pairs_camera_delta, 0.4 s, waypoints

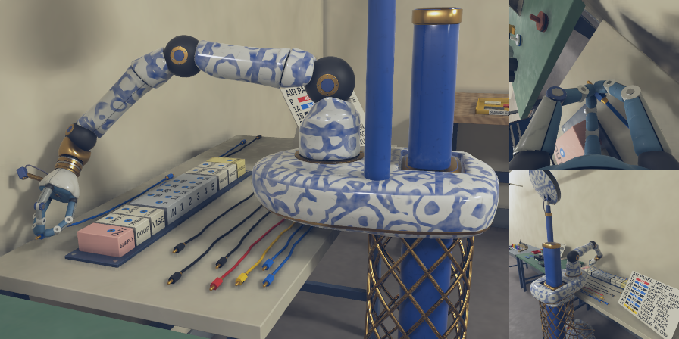R -473 137 1305, -21 86 -46, 17 50 85, 3, tips 0 -6 142, 10 2 144, -12 1 144. Base. Camera 530, -3 -96 -27

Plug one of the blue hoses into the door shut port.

position x=+1 y=-7 z=-2 rotation rx=+1.4 ry=-2.8 rz=+1.9 grip=+6 thumb thumb_x=+0 thumb_y=+8 thumb_z=-5 index index_x=-27 index_y=-8 index_z=-20 middle middle_x=+28 middle_y=-7 middle_z=-20 | base forward=+0 left=+0 turn_left=+0.0
